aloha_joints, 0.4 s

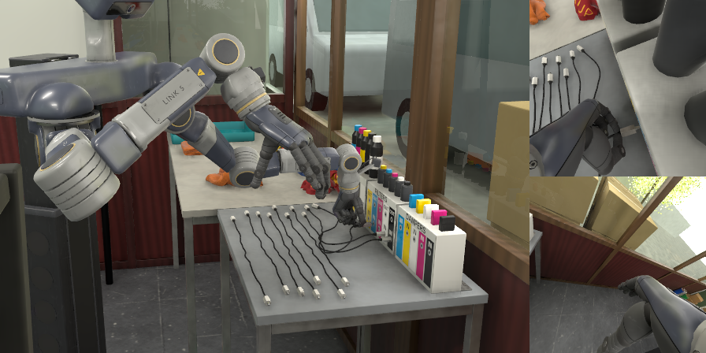R joints 48 96 -56 97 72 -97 43, 521 -211 395, 0 0 -100, 100 0 0, 96, tips 15 -12 123, 21 106 124, 4 106 125, -13 107 122, -28 104 102. L joints 54 54 -40 43 19 -83 109, 518 588 28, 45 -20 -87, 57 -68 45, 0, tips 17 -37 106, 19 -52 108, 7 -45 62, -10 -43 56, -22 -42 51. Torso joints 607. Base. Camera 795 -1157 692, -31 91 -28, 95 32 0
[0.950, 0.951, -0.706, 0.758, 0.339, -1.441, 1.907, 0.00, 0.017, -0.037, 0.106, 0.019, -0.052, 0.108, 0.007, -0.045, 0.062, -0.010, -0.043, 0.056, -0.022, -0.042, 0.051, 0.837, 1.668, -0.983, 1.688, 1.252, -1.700, 0.754, 1.00, 0.015, -0.012, 0.123, 0.021, 0.106, 0.124, 0.004, 0.106, 0.125, -0.013, 0.107, 0.122, -0.028, 0.104, 0.102, 0.607, 0.000, 0.000, 0.000]

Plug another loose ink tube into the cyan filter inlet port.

[0.936, 0.958, -0.693, 0.741, 0.328, -1.393, 1.943, 0.00, 0.020, -0.054, 0.096, 0.023, -0.037, 0.097, 0.007, -0.045, 0.062, -0.010, -0.044, 0.056, -0.022, -0.042, 0.051, 0.834, 1.668, -0.986, 1.683, 1.250, -1.698, 0.753, 1.00, 0.015, -0.012, 0.123, 0.021, 0.106, 0.124, 0.004, 0.106, 0.125, -0.013, 0.107, 0.122, -0.028, 0.104, 0.102, 0.607, 0.000, 0.000, 0.000]
